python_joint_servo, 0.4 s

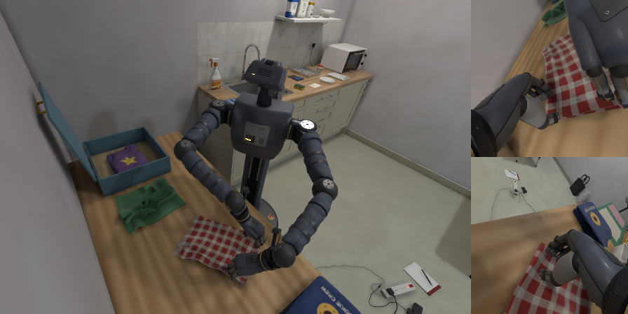R joints 84 7 -100 75 102 -47 -27, 516 124 839, 0 -6 -100, 3 100 -6, 37, tips 15 21 124, 21 73 126, 4 73 126, -12 73 121, -28 75 109. L joints 79 25 -90 48 124 -61 -69, 666 127 840, 0 -5 -100, -18 98 -5, 37, tips 15 -21 124, 21 -73 126, 4 -72 125, -12 -73 122, -28 -75 109. Torso joints 641. Base. Camera 1068 160 1690, -76 -20 -62, -32 94 9
right.servo_j([1.463, 0.121, -1.737, 1.301, 1.773, -0.825, -0.464])
right.gripper.move(0.037)
right.move_thumb(0.015, 0.021, 0.124)
right.move_index(0.021, 0.073, 0.126)
right.move_middle(0.004, 0.073, 0.126)
right.move_ring(-0.012, 0.073, 0.121)
right.move_little(-0.028, 0.075, 0.109)
left.servo_j([1.386, 0.433, -1.574, 0.834, 2.160, -1.072, -1.211])
left.gripper.move(0.037)
left.move_thumb(0.015, -0.021, 0.124)
left.move_index(0.021, -0.073, 0.126)
left.move_middle(0.004, -0.072, 0.125)
left.move_ring(-0.012, -0.073, 0.122)
left.move_little(-0.028, -0.075, 0.109)
torso.move(0.641)
base.move(0.000, 0.000, 0.000)

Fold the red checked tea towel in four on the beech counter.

right.servo_j([1.455, 0.118, -1.738, 1.296, 1.766, -0.816, -0.469])
right.move_thumb(0.014, 0.021, 0.124)
right.move_middle(0.004, 0.072, 0.125)
right.move_little(-0.027, 0.075, 0.109)
left.servo_j([1.377, 0.426, -1.571, 0.824, 2.158, -1.071, -1.221])
left.gripper.move(0.036)
left.move_index(0.021, -0.072, 0.126)
left.move_ring(-0.012, -0.072, 0.122)
left.move_little(-0.027, -0.075, 0.109)
